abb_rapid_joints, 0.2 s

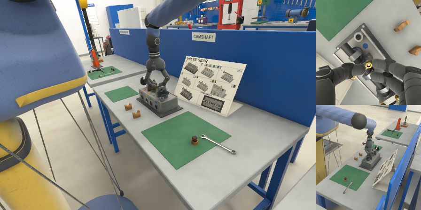R joints 88 19 -110 112 -71 -9 54, 610 17 150, 1 0 -100, -61 79 0, 11, tips 0 -17 159, 15 16 160, -15 15 160. Torso joints 876. Camera -11 -726 539, 56 68 -47, 74 -67 -10
MoveAbsJ [88.5,18.8,-110.1,111.7,-71.5,-9.4,54.3], vmax, fine, tool0;
g_MoveTo 10.7;
Set_thumb [0.0,-17.4,158.9];
Set_index [15.2,16.2,160.4];
Set_middle [-15.2,15.5,160.1];
Set_torso [876.1];

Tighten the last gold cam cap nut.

MoveAbsJ [89.7,18.3,-111.7,112.0,-70.0,-8.6,30.5], vmax, fine, tool0;
Set_thumb [0.0,-17.3,158.9];
Set_index [15.2,15.9,160.2];
Set_middle [-15.2,15.5,160.2];
